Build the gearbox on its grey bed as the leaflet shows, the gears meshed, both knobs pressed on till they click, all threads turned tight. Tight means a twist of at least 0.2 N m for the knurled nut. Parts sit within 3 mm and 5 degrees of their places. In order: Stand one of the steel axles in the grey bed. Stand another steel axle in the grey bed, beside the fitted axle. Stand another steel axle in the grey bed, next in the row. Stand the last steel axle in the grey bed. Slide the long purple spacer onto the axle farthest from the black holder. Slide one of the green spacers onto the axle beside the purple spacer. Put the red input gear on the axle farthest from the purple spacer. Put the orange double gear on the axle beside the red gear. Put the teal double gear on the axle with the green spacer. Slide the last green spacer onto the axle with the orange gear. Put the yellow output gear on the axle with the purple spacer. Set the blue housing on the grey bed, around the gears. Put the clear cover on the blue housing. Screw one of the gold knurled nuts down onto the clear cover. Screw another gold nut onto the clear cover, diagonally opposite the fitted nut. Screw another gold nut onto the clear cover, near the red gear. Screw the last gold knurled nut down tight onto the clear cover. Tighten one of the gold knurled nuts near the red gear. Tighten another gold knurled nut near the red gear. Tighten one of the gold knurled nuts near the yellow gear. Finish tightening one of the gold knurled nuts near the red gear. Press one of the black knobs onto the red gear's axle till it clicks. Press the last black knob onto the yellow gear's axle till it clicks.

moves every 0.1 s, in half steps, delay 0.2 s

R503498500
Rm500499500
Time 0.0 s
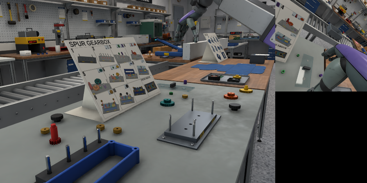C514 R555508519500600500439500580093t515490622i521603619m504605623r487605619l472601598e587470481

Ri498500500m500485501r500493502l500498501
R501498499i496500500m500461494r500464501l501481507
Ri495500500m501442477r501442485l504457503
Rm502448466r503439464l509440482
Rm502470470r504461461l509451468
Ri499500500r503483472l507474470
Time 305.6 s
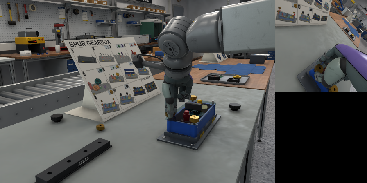C514 R520552397499600500529501596017t514532622i524564623m506563622r492528565l483531557e538499354

R502496504500610497500
R502496504499610499500
R503496503499608499500
R503496503497592497500t503511496i499497499m500496498
R503496503497546497500t501503500i500499500m500499500
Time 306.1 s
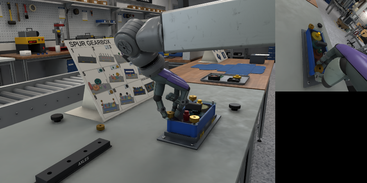C514 R520552397499600501596501527017t514532622i524564623m506563622r492529565l483531557e516499368

R504498501499490499500t500499500i500501500m500501500r500499500
R504498501500440500500r500499500
R504498501500408500500t501499500i500501500m500501500r500500499
R504498498500396500500i500502500r500501500
R504498498500394500500t499497499i500504500m500503499
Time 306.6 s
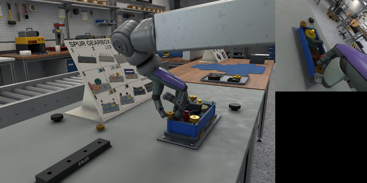C514 R520552398500600500597500525021t514530622i523565623m506565623r492528565l483531557e513500374

R504496498501392501500t499497499i500503500m500503500
R504496498501392501500i500501500
R504498498501392501500i500499500r500500499
R503498500501394501500t501499500i500499500m500501500r499500503l500499504
R503496500501394501500i500501500m500501500l500501509
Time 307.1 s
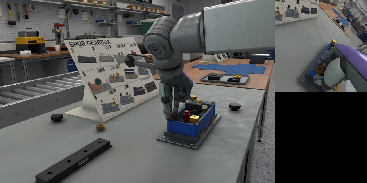C514 R520552398501600499533501595028t514526621i524569623m506568623r493529565l483531557e531499356

R503496500500394503500r499501509l500501507
R503498500502394504500m500501500
R504498501502394504500r499502506l500500505
R504496501500392503500r500501503l500500505
R503496503499394501500r500501503
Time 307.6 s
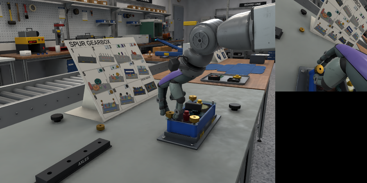C514 R520552398501600500440501580029t515525621i524569623m506569623r492530574l483531565e554499358

R501496501497392503500
R501498501497392503500l500501502
R501496501497394503500
R501496501497392503500
R500496500497392500500l500501501
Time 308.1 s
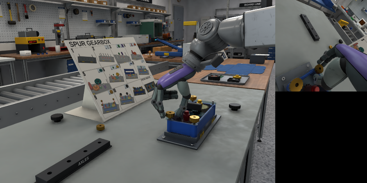C514 R520552398501600501400501495030t515525621i524569623m506570623r491531578l482531569e562499379

R501498501497392500500
R501498501497392500500
R501498501497394500500t500502500i500499500m500498500
R501498499499392499500t500504500i500497500m500496500
R501496499497406497500m500496500
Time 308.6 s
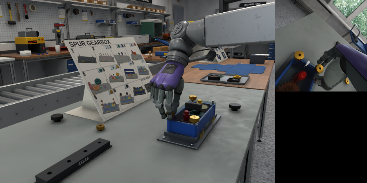C514 R520552398499600501449501414029t515525621i524569623m506570623r491531578l482532570e548499401

R500496500497444497500t500504500i500497500m500496500
Rt500503500i500497500m500496500
Rt500503500i500497500m500501500
Rt500499500m500501500
R501498499500512500500t501506498m500496498r500500499
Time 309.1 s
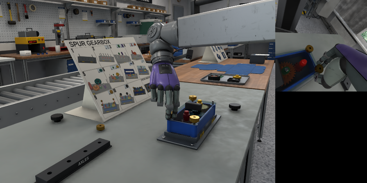C514 R520552398500600500501500400021t515530622i524566623m506565623r491531578l482532570e532500406

R501498499500552500500t502514495i499494498m500491497r500499496l501499497
R504498498500590500500t502513496m500492498l502499496
R504496498500606500500m500495498r500499496
R504496498501608501500t502514495i499493499m499494498r500499496l502500496
R504498498501608501500t503517493i499492498m499492497r500499496l501499496
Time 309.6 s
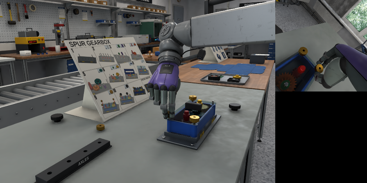C514 R520552398501600500457500410018t514531621i524564622m507564622r492530575l483531567e540500405

R503496497500610503500t503520493i498490498m499491497r500499496l501499496
R501496499500610503500t504522491i498489497m500490496r500499496l501499496
R501496499501610501500t505524490i498489497m500490496r500499496
R501496499503608500500r500499496l500500497
R501496499503606500500t505525489i498487496m500489495r500499496
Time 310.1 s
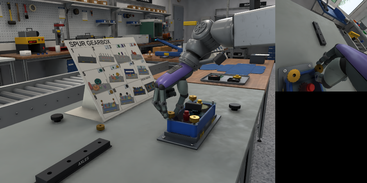C514 R520552398501600499401501488016t514532621i524564623m506562622r492529570l484530561e560499387

R501496499504606501500r500500496
R500498500504604501500r500500496l500501499
R500496500503604500500
R499496499503602500500
R500496500503604500500
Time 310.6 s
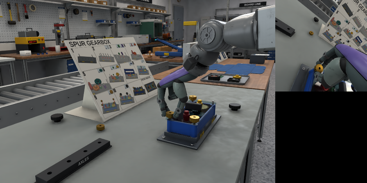C514 R520552398500600499434501575016t515532621i524563622m507562622r492528566l483530557e559499363

R500496500503606500500
R500496503501610499500i497488497m499489496r500501498l501500500
R500496503501610499500
R500496503501608499500
R500496503500610497500
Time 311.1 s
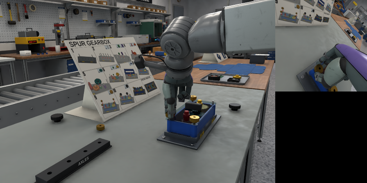C514 R520552398499600499526501597016t514532621i524563622m506562622r492529564l483531557e539499354

R502496504500610497500
R503496503500608497500
R503496503499608499500
R503496503499600499500
R503496503499564499500
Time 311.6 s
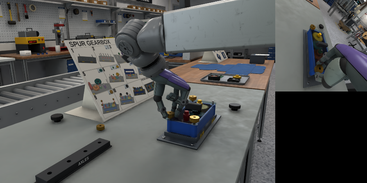C514 R520552397499600501595501531016t514532621i523563623m506562622r492529564l483531556e516500367

R504496501499524499500t507526489
R504496501
hold
Rt507520492i499491497m499491496
R504496501500492500500t502507498i500497499m500497499r500500499
